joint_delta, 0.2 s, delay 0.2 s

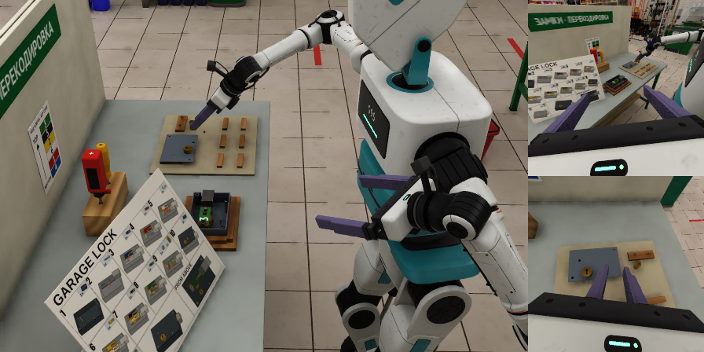R joints 77 84 -89 112 -132 59 67, 518 -497 76, 58 -27 -77, -43 -91 0, 34. L joints -28 51 80 143 -49 81 -10, 274 247 319, 53 -75 -41, -78 -62 13, 128. Torso joints 387. Base. Camera 573 1113 1043, -13 -80 -59, -99 16 0

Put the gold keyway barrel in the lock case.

R480504510372549421407500 B500500500
